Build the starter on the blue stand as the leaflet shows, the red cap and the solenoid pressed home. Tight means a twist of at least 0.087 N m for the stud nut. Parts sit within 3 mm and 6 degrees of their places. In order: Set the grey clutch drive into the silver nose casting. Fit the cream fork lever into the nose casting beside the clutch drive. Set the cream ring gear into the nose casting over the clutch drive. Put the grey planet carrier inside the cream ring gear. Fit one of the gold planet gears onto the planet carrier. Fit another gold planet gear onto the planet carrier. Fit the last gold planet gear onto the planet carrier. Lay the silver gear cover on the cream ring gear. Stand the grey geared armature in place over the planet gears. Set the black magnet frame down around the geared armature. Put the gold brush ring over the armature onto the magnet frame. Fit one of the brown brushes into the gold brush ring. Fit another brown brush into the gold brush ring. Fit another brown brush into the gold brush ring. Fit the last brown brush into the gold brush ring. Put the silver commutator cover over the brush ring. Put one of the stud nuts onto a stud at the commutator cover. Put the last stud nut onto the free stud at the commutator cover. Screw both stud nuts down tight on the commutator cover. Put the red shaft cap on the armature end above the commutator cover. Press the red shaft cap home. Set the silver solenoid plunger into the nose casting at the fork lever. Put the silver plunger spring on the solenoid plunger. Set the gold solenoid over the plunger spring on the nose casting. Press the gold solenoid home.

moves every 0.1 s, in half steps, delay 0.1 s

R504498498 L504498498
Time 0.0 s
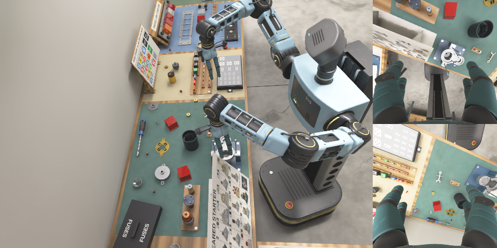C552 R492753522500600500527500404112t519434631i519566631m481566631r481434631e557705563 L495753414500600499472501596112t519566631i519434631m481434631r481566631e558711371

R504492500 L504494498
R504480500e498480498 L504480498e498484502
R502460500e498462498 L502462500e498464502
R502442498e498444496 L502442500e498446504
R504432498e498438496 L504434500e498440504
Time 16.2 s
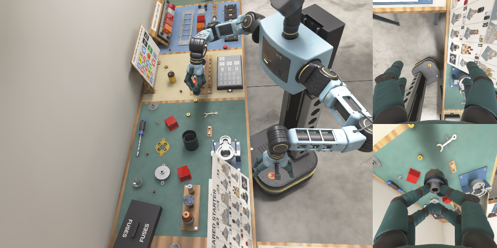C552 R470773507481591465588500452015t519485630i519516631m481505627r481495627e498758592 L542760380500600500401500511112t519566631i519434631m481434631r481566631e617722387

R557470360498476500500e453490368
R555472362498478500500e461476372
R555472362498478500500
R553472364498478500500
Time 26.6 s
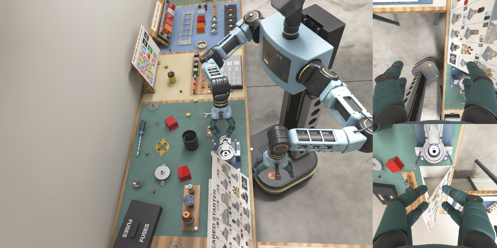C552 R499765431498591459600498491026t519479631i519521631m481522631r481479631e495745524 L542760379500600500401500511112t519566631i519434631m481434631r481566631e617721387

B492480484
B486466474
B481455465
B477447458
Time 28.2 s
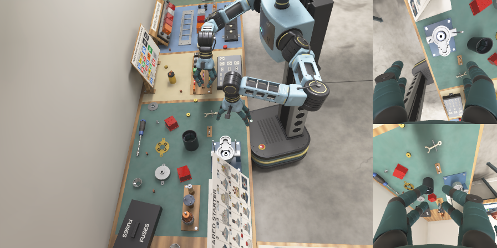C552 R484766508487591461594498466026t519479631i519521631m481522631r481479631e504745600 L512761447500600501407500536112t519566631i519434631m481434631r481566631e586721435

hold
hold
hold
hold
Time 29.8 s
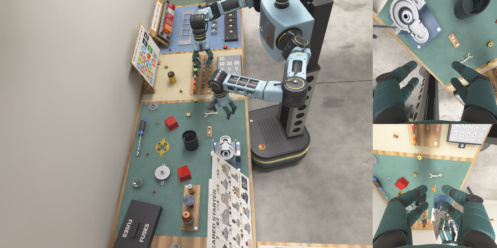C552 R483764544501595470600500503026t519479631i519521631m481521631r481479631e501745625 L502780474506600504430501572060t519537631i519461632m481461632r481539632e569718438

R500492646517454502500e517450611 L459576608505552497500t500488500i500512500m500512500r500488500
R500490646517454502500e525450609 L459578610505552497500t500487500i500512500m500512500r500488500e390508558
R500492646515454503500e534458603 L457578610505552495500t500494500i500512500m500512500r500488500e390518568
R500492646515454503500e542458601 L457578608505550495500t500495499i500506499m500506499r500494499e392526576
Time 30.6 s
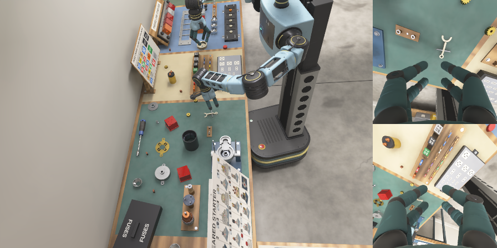C552 R483762589507599488587500550026t519479631i519521631m481521631r481479631e511732659 L488805507516599502479501598019t519516630i519482630m481482630r481518630e537724457

R502490643514454509500 L489584533502526500500t500503501i500498501m500498501r500502501
R503490641512456509500 L495568515t500503501
R504492633512458509500 L499542504
R503492622510462510500 L500522500
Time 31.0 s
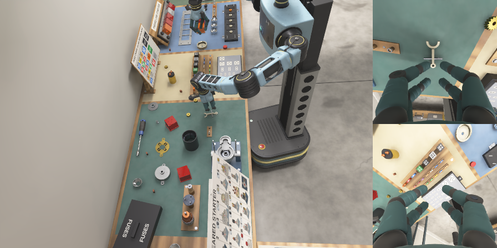C552 R483760612504600495572501570026t519479631i519521631m481521631r481479631e522730672 L486818513518598501493500600018t519518631i519483630m481483630r481517630e530731466

R502494600508470506500
R501494576505480505500
R502498547
R501498522
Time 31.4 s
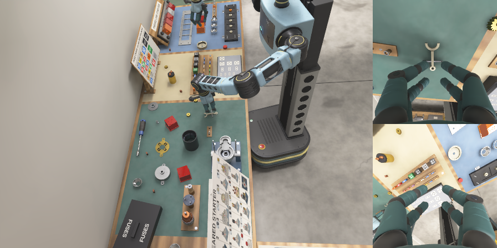C552 R483760628500600499560501580026t519479631i519521631m481521631r481479631e533728680 L486820513517599501493500600021t519519631i519481631m481481631r481519631e529733467

hold
R502498500
hold
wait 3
R503498495
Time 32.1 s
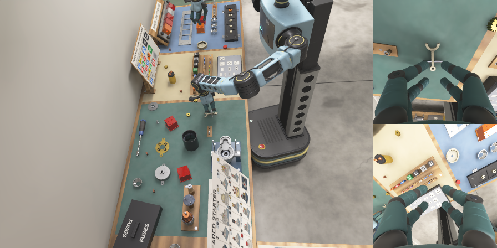C552 R483760630500600499559500581026t519479631i519521631m481521631r481479631e535727681 L486820513517599501493500600021t519519631i519481631m481481631r481519631e529733467

hold
R503498495
hold
R503500497
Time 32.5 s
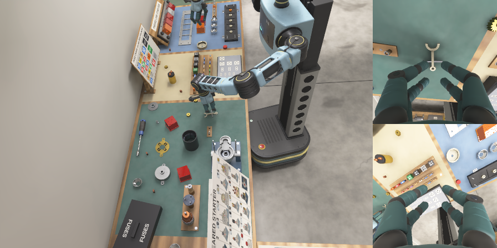C552 R483760629500600499559500581026t519479631i519521631m481521631r481479631e535727681 L486820513517599501493500600021t519519631i519481631m481481631r481519631e529733467

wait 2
L503512493
L504526489
L504542489
L504548491
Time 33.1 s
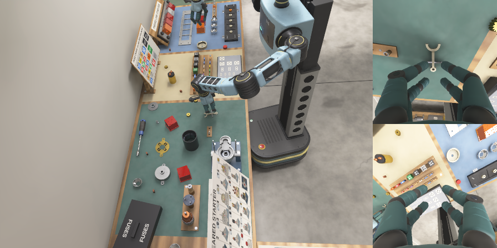C552 R483760629500600499559500581026t519479631i519521631m481521631r481479631e535727681 L486822512517599501493500600021t519519631i519481631m481481631r481519631e530734467

L503546495
L503536497
hold
L502510500
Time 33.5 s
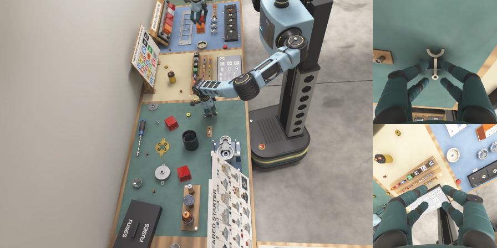C552 R483760629500600499559500581026t519479631i519521631m481521631r481479631e535727681 L486829511517598501493500600022t519519631i519481631m481481631r481519631e529738468

hold
hold
hold
Lt500496500i500504500m500504500r500496500
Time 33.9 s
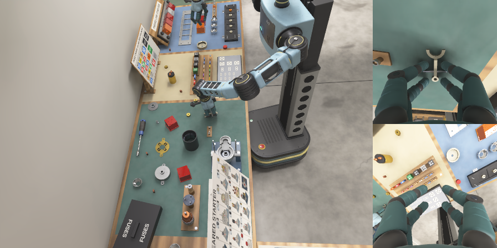C552 R483760629500600499559500581026t519479631i519521631m481521631r481479631e534727681 L486830511517599501493500600021t518518631i519481631m481481631r481519631e529738469

hold
Lt500496500m500505500r500495500
Lt500495500i500504500m500505500r500495500
Li500504500m500504500r500496500
Lt500495500i500504500m500505500r500496500
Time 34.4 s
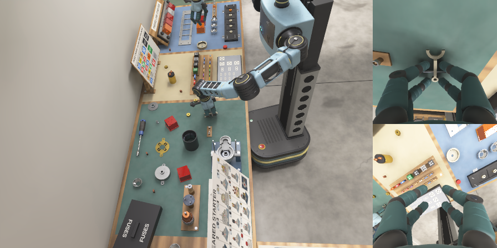C552 R483760629500600499559500581026t519479631i519521631m481521631r481479631e534727681 L486830511517599501493500600015t518515631i519483631m481486631r481514631e529738469

Lt500495500i500504500m500505500r500495500
Lt500495500i500504500
Lt500495500i500504500m500505500r500495500
Lt500495500i500499500m500505500r500495500
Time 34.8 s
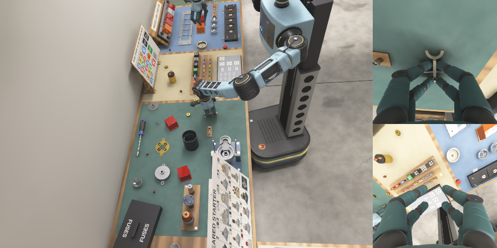C552 R483760629500600499559500581026t519479631i519521631m481521631r481479631e534727681 L486830511517599501493500600005t518509631i519488631m481491631r481509631e529738469

Lt500498499i500502499m500502499r500498499
Lt500494497i500510496m500508496r500491496
Lt500491495i500518492m500515491r500485491
Lt500489494i500520491m500517490r500483490
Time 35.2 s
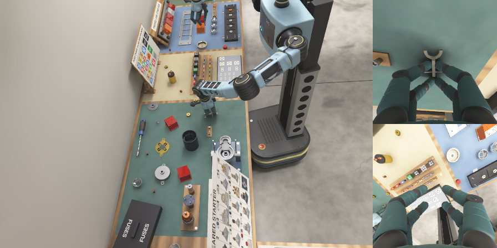C552 R483760629500600499559500581026t519479631i519521631m481521631r481479631e534727681 L486830511517599501493500600003t518507631i519488631m481494631r481507631e529738469

L504502499m500517491r500483491
L504500499i500518492
L504494501t500490495
L504484501
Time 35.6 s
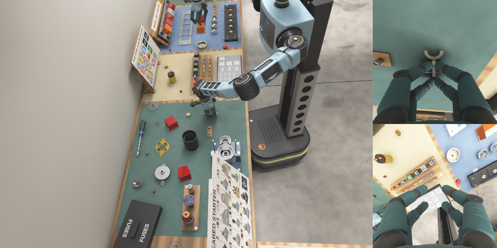C552 R483760629500600499559500581026t519479631i519521631m481521631r481479631e534727681 L486830511517599501493500600000t518506630i519490630m481495630r481505630e529738469

L502472500t500491496i500515493m500514493r500486493
L502460500t500495498i500510496m500508496r500492496
L502458500t500497499i500508497m500506497r500494497
L504468499t500496499
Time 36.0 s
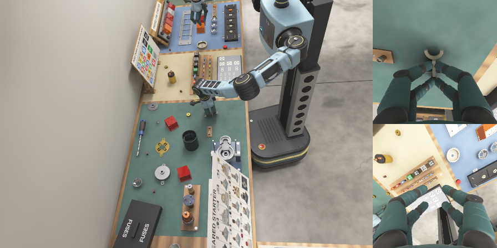C552 R483760629500600499559500581026t519479631i519521631m481521631r481479631e535727681 L486826511517599501493500600001t518507630i519490630m481494630r481506630e530736467

hold
Lt500495498
hold
hold
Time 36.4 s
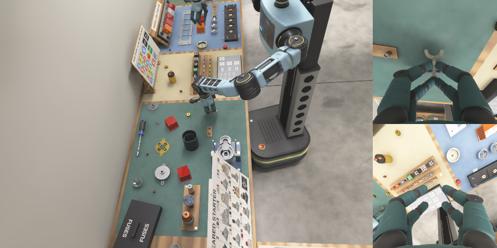C552 R483760629500600499559500581026t519479631i519521631m481521631r481479631e535727681 L486823511517599501493500600002t518507631i519489630m481494630r481506630e530734466

L502474498
L503446495500496500500
L504412481500480500500e518450469
L510394461502460500500
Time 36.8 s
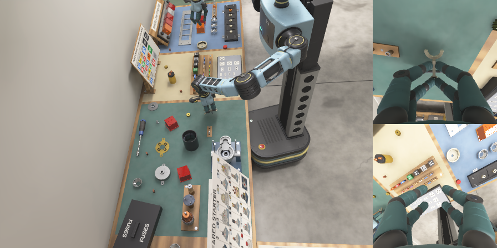C552 R483760629500600499559500581026t519479631i519521631m481521631r481479631e535727681 L486820511517599501493500600002t518507631i519489630m481494630r481506630e530733466

L517394430502442500500t500494497i500510496m500509496r500491496
L523404402502432498500t500493497i500512495m500511495r500489495
L529416383502426498500t500492496i500514494m500513494r500487494
L530422372502424498500t500491496i500516493m500514493r500486493
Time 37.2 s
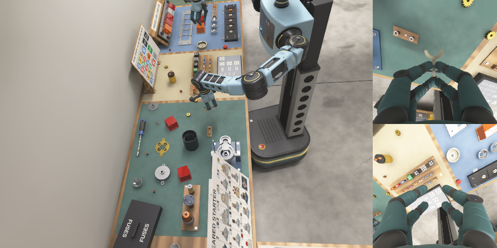C552 R483760629500600499559500581026t519479631i519521631m481521631r481479631e535727681 L488802500515599507463499593001t518507630i519489630m481494630r481506630e541723453

L531426368500424498500t500489495i500517492m500516492r500484492
L531428368500424498500i500518491m500517491r500483491
L531428368500424498500
L531428368500424500500
